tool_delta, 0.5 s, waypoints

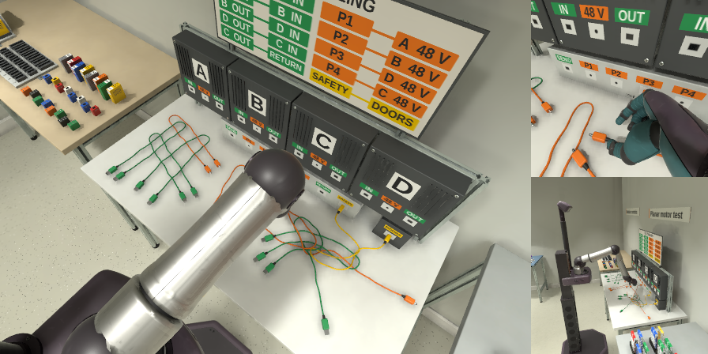R -1 900 580, -49 82 30, 52 0 85, 15, tips 15 26 124, 15 68 126, 7 44 74, -10 40 66, -21 39 60. Base. Camera 1760, 2 83 56, 100 -3 0

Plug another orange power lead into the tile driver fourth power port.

R500501558503500497501t500500500i500500500m500500500r500500500l500500500 B500500500
